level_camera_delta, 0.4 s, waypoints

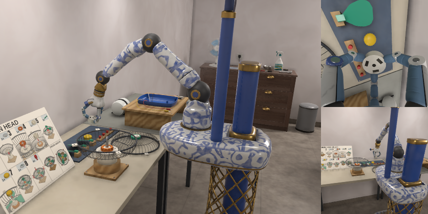R -351 578 1693, -24 97 9, -51 -20 84, 46, tips 0 -32 137, 26 15 133, -27 15 133. Base. Camera 682, 1 28 96, 100 -4 0

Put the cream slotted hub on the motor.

R538457398507474518485t500515492i485490493m516491493 B500500500
